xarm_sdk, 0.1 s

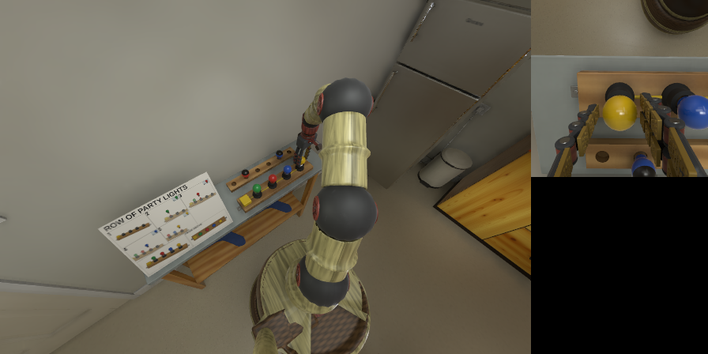R 557 -321 108, 0 0 -100, -22 97 0, 55. Camera 42 156 923, 50 -25 -83, -44 -90 0
arm.set_servo_cartesian([556.9, -320.6, 107.8, 179.9, 0.1, -167.0])
arm.set_gripper_position(357)

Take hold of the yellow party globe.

arm.set_servo_cartesian([556.9, -320.7, 107.8, 179.9, 0.1, -167.1])
arm.set_gripper_position(254)
